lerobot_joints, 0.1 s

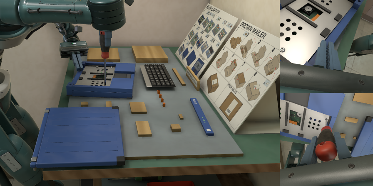R joints 92 37 -78 122 -82 100 -109, 353 -107 206, 1 1 -100, 26 -97 0, 33. L joints 64 75 -106 134 -85 16 -47, 283 107 49, 14 -82 -56, -99 -16 0, 3. Torso joints 406. Base. Camera 151 -1304 506, 25 90 -37, 97 -25 3
{"right_j1.pos": 92.3, "right_j2.pos": 36.9, "right_j3.pos": -77.6, "right_j4.pos": 121.5, "right_j5.pos": -81.5, "right_j6.pos": 100.4, "right_j7.pos": -109.5, "right_grip.pos": 30, "left_j1.pos": 64.2, "left_j2.pos": 74.8, "left_j3.pos": -106.0, "left_j4.pos": 134.4, "left_j5.pos": -84.7, "left_j6.pos": 15.9, "left_j7.pos": -47.3, "left_grip.pos": 3, "t1.pos": 405.6, "forward.pos": 0.0, "left.pos": 0.0, "turn_left.pos": 0.0}

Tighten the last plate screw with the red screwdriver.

{"right_j1.pos": 91.8, "right_j2.pos": 36.9, "right_j3.pos": -78.4, "right_j4.pos": 121.7, "right_j5.pos": -82.5, "right_j6.pos": 99.7, "right_j7.pos": -102.4, "right_grip.pos": 17, "left_j1.pos": 64.2, "left_j2.pos": 74.5, "left_j3.pos": -106.3, "left_j4.pos": 133.8, "left_j5.pos": -85.7, "left_j6.pos": 16.5, "left_j7.pos": -46.2, "left_grip.pos": 6, "t1.pos": 405.1, "forward.pos": 0.0, "left.pos": 0.1, "turn_left.pos": 0.0}
